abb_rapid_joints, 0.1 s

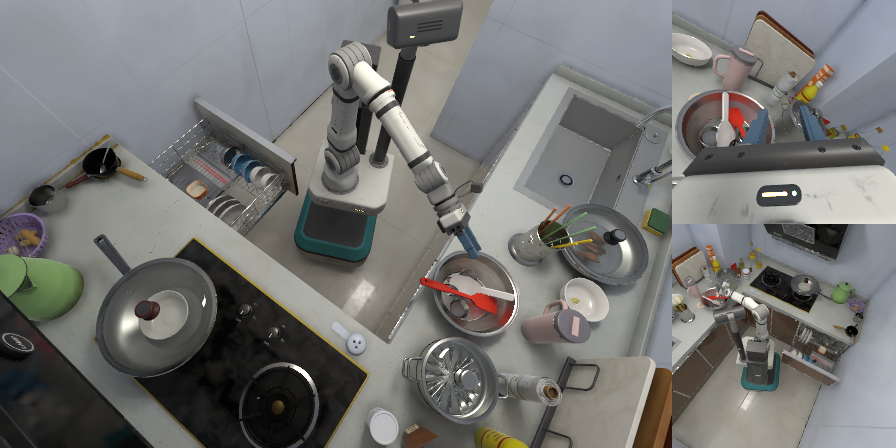R joints -50 -5 117 47 -7 92, 439 427 1109, 67 68 -29, 67 -38 64, 45. Torso joints 304. Base. Camera 775 102 1857, -40 -6 -92, -22 98 3
MoveAbsJ [-50.3,-5.4,117.0,47.2,-6.5,92.3], vmax, fine, tool0;
g_MoveTo 44.9;
Set_torso [304.2];
Set_base [0.0,0.0,0.0];

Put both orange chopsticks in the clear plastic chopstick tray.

MoveAbsJ [-60.7,-1.9,112.3,56.9,-15.1,94.7], vmax, fine, tool0;
g_MoveTo 49.9;
Set_base [-0.1,0.0,0.0];
